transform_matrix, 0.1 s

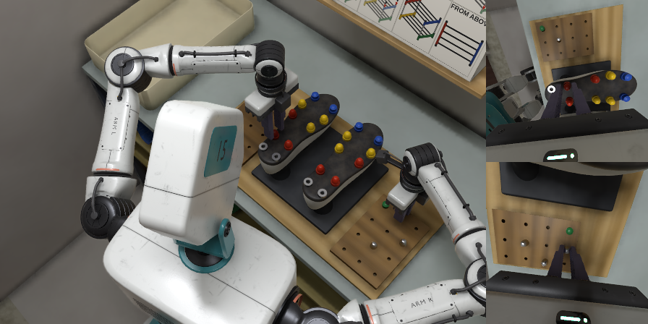R 485 -256 46, 0 0 -100, 97 -24 0, 16. L 470 97 192, 0 0 -100, 97 -24 0, 25. Base. Camera -191 -328 1344, 40 33 -85, 52 -85 -8
right matrix: 0.238 0.971 0.001 0.485 0.971 -0.238 0.001 -0.256 0.002 0.001 -1.000 0.046; gripper: 0.016
left matrix: 0.238 0.971 -0.002 0.470 0.971 -0.238 0.001 0.097 0.000 -0.002 -1.000 0.192; gripper: 0.025
base: 0.000 0.000 0.000

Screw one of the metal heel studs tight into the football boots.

right matrix: 0.239 0.971 0.001 0.484 0.971 -0.239 0.001 -0.256 0.002 0.001 -1.000 0.069; gripper: 0.000
left matrix: 0.238 0.971 -0.002 0.471 0.971 -0.238 0.001 0.100 0.001 -0.002 -1.000 0.207
